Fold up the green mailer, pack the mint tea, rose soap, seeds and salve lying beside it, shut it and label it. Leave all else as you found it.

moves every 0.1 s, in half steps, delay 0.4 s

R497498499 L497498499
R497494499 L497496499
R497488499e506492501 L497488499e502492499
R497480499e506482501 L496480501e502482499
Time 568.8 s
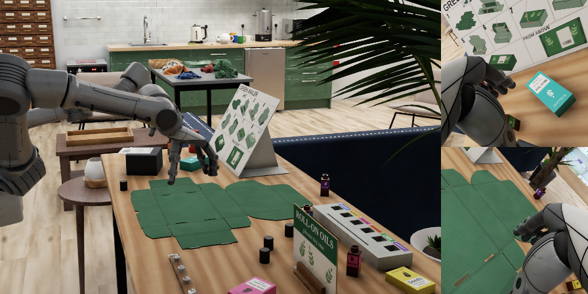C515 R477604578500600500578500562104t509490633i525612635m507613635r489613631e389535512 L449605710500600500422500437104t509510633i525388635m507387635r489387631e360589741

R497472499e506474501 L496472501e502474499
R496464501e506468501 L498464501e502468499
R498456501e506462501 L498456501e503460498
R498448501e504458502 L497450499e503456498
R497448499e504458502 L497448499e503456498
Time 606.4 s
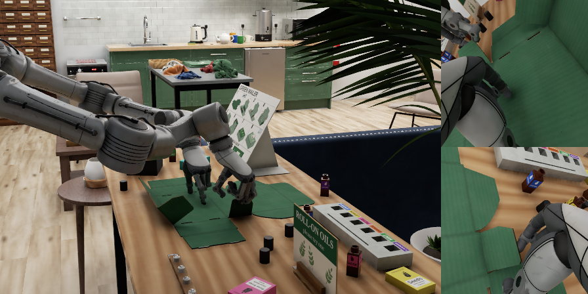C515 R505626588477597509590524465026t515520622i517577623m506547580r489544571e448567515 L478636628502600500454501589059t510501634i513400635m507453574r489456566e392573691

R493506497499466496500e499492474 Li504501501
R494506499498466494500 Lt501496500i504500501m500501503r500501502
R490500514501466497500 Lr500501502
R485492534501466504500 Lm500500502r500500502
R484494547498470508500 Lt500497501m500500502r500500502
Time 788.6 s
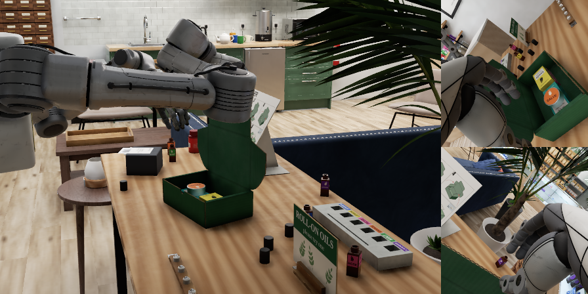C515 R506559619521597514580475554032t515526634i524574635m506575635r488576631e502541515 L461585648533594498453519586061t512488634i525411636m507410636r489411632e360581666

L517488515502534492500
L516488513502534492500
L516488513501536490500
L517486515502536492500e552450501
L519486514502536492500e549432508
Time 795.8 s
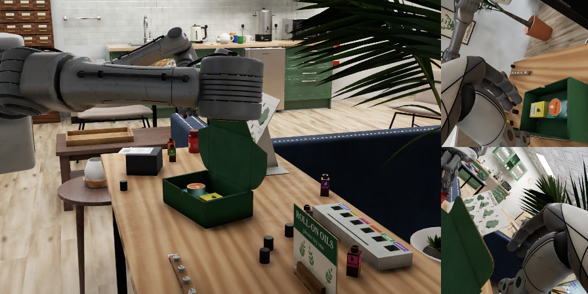C515 R514561590523585547504451587041t514522634i525579636m506579635r489580631e500523455 L473578657538587467535519591040t514477634i525421636m507421635r489420632e387554668

R517506482496466493500e494420555
R513512484494464492500e499448556
R510514486496464491500e505470557
R509516489496464491500e510492551
R509516492496464491500e516516545
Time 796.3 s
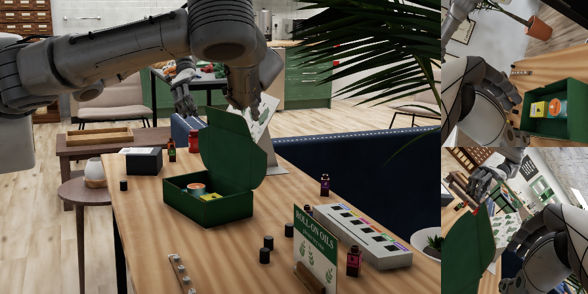C515 R519562584511586550471455584041t514522634i525579636m506579635r489580631e497497461 L473578657538587467535519591040t514477634i525421636m507421635r489420632e387554668

R506518494498464489500e518532538
R505520497499464488500e518534541
R505520497499464488500e516526549
R505518497499464488500e514522553
R504520499499466488500
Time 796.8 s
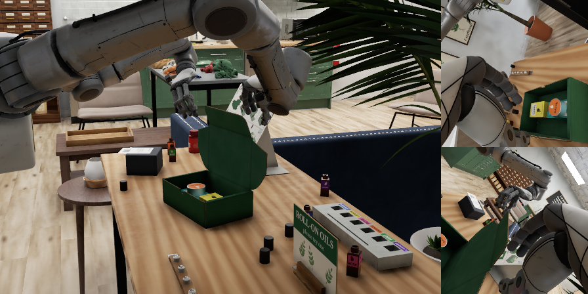C515 R521566581502586551441460570041t514522634i525579636m506579635r489580631e499497471 L473578657538587467536519591040t514477634i525421636m507421635r489420632e387554668

R503520501501466490500e514536553
R503518501501464490500e515546550
R504518499499464488500e510536554
R504518499499466488500
R503518501501466490500
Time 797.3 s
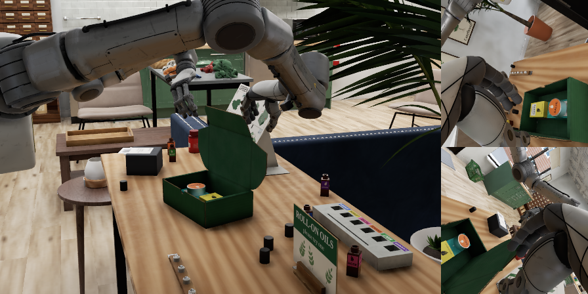C515 R523571581495586551417468545041t514522634i524579636m506579635r489580631e503503482 L473578657538587467535519591040t514477634i525421636m507421635r489420632e387554668

R504518499501466490500
R504518499499468488500
R500510500500480493500
hold
hold
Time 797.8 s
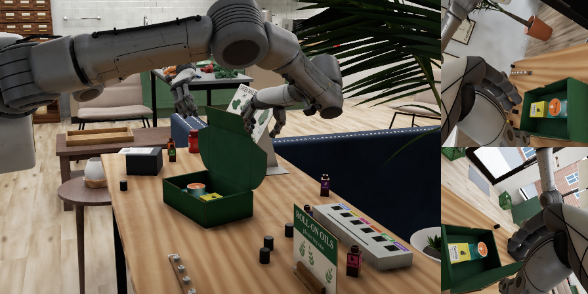C515 R524576581486586549404476514041t514522634i525579636m506579635r489580631e504511495 L473578657538587467535519591040t514477634i525421636m507421635r489420632e387554668

R496498498499500498500
hold
R498502501 L501502497
R495520511 L508520490e512494497
R492540520 L518538483e516498492
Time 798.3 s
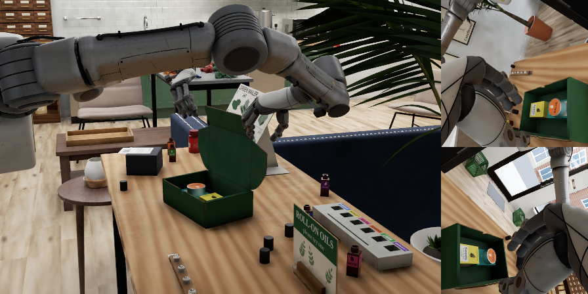C515 R525578581484587547402480502041t514522634i524579636m506579635r489580631e504512499 L473578657538587467536519591040t514477634i525421636m507421635r489420632e387554668

R491548526 L523546480e525510483
R491548526 L523548477e527516479
R490548524 L522548478
R488544522 L520542479
R492526513 L512524485
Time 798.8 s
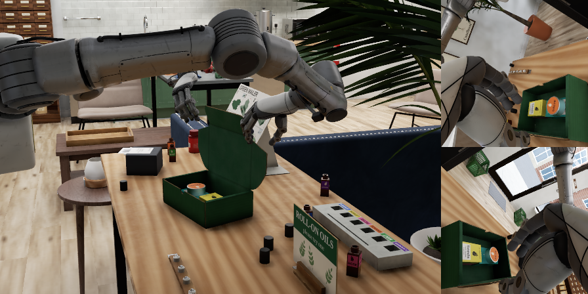C515 R524584584484587547402481502041t514522634i524579636m506579635r489580631e504517503 L476584655538587467536519591040t514477634i525421636m507421635r489420632e389555667

R497506502 L501506494
R496498498
hold
hold
hold
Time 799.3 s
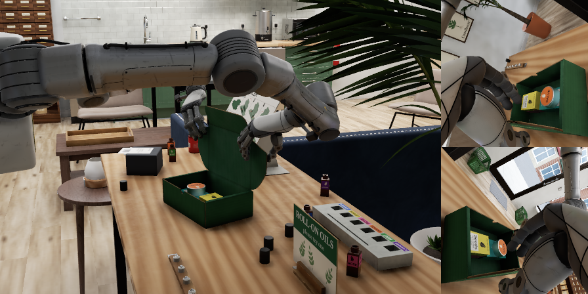C515 R523595590484587547402481502041t514522634i524579636m506579635r489580631e504524508 L482595651537587467536520591040t514477634i525421636m507421635r489420632e393559663

hold
R494498499 L497498499
hold
hold
hold
R499498498t501505500i500496500m500497500r500496500 L497498499t501496500i500504500m500503500r500504500
